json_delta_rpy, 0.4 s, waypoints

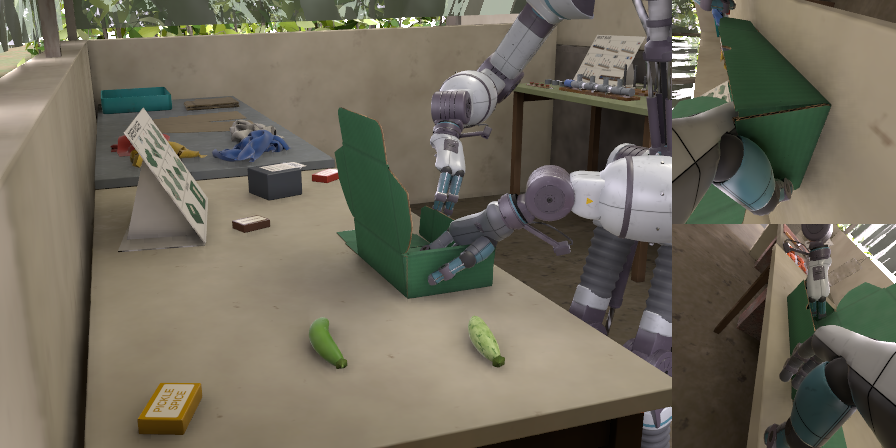R 369 -254 832, 23 -10 -97, 55 84 4, 62, tips 21 17 153, 30 99 154, 6 99 155. L 631 57 815, 82 -5 -57, 14 98 11, 4, tips 18 -46 151, 30 -71 153, 6 -71 153. Base. Camera 1411 1058 1285, -48 -83 -28, -86 51 -3

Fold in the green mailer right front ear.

{"right": {"position": {"x": 3.8, "y": 2.4, "z": -6.0}, "rotation": {"roll": 0.0, "pitch": 0.1, "yaw": 0.0}, "index": {"index_x": 0.0, "index_y": -0.2, "index_z": 0.1}, "middle": {"middle_x": 0.1, "middle_y": -0.6, "middle_z": 0.0}}, "left": {"position": {"x": -1.7, "y": 1.0, "z": -14.0}, "rotation": {"roll": -0.3, "pitch": -2.5, "yaw": -0.5}, "grip": 0.00, "thumb": {"thumb_x": 5.5, "thumb_y": -19.1, "thumb_z": -6.9}, "index": {"index_x": -0.4, "index_y": 11.7, "index_z": -4.3}, "middle": {"middle_x": 0.2, "middle_y": 4.4, "middle_z": -2.0}}, "base": {"forward": -0.1, "left": 0.1, "turn_left": 0.0}}
